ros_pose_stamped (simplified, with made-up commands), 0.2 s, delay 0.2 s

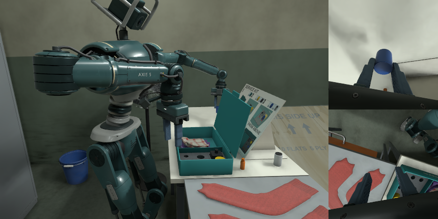R 330 -263 1023, 1 2 -100, -79 62 0, 49. L 397 523 921, -2 -26 -97, 99 -11 1, 33. Base. Camera 523 -866 1309, -33 90 -28, 94 33 -3
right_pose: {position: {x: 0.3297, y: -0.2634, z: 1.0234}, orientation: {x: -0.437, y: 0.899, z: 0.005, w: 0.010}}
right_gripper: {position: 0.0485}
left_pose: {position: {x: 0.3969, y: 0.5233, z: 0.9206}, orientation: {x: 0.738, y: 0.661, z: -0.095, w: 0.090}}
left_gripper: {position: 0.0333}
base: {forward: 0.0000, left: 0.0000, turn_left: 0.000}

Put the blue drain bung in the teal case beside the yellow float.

left_pose: {position: {x: 0.3669, y: 0.4522, z: 0.9350}, orientation: {x: 0.741, y: 0.658, z: -0.096, w: 0.089}}
left_gripper: {position: 0.0000}
base: {forward: 0.0001, left: 0.0001, turn_left: 0.000}
